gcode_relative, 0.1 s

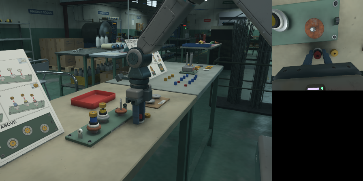R 551 -106 13, -1 1 -100, -2 -100 -1, 33. Base. Camera 232 543 326, 44 -86 -27, -89 -46 0

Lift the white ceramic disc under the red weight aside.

G91 G1 X0.0 Y0.0 Z0.0 A0.0 B0.0 C0.0 S43.5
